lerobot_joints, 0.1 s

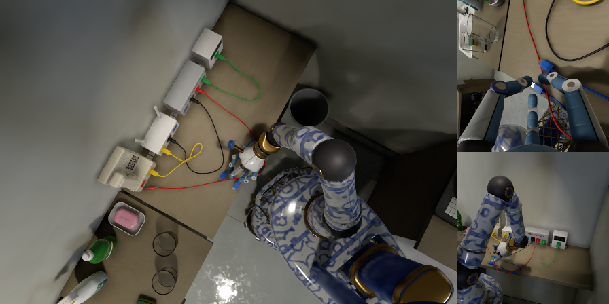R joints 7 26 2 136 -111 -50 -157, 374 155 68, 0 73 -68, 0 -68 -73, 25, tips 0 -9 147, 16 10 147, -29 17 147. Torso joints 529. Base. Camera 332 203 1360, 9 -7 -99, -64 -77 -1
{"j1.pos": 7.3, "j2.pos": 25.8, "j3.pos": 2.3, "j4.pos": 136.3, "j5.pos": -110.9, "j6.pos": -50.1, "j7.pos": -156.6, "grip.pos": 18, "thumb_x.pos": 0.0, "thumb_y.pos": -9.4, "thumb_z.pos": 146.5, "index_x.pos": 16.3, "index_y.pos": 9.6, "index_z.pos": 146.7, "middle_x.pos": -29.3, "middle_y.pos": 16.7, "middle_z.pos": 146.8, "t1.pos": 529.4, "forward.pos": 0.0, "left.pos": 0.0, "turn_left.pos": 0.0}

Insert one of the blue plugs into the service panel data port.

{"j1.pos": 2.7, "j2.pos": 23.7, "j3.pos": 2.2, "j4.pos": 135.9, "j5.pos": -111.7, "j6.pos": -44.0, "j7.pos": -149.0, "grip.pos": 18, "thumb_x.pos": 0.0, "thumb_y.pos": -10.1, "thumb_z.pos": 147.1, "index_x.pos": 16.1, "index_y.pos": 9.6, "index_z.pos": 146.7, "middle_x.pos": -29.2, "middle_y.pos": 16.5, "middle_z.pos": 146.7, "t1.pos": 529.5, "forward.pos": 0.0, "left.pos": 0.0, "turn_left.pos": 0.0}
